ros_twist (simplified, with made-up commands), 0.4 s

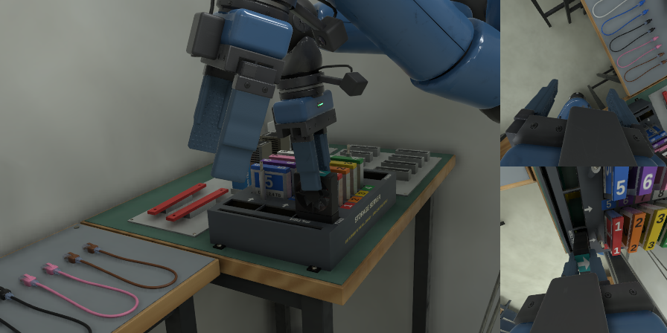R 358 227 118, -14 0 -99, 0 -100 0, 24. L 321 503 236, 22 26 -94, 77 -64 0, 94. Base. Camera 48 850 352, 54 -79 -29, -84 -55 -7

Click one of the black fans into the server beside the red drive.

right_twist: {linear: {x: 0.000, y: -0.002, z: -0.078}, angular: {x: 0.00, y: 0.00, z: 0.00}}
right_gripper: {position: 0.000}
left_twist: {linear: {x: 0.000, y: 0.000, z: 0.000}, angular: {x: 0.00, y: 0.00, z: 0.00}}
left_gripper: {position: 0.094}
cmd_vel: {linear: {x: 0.000, y: 0.000}, angular: {z: 0.000}}
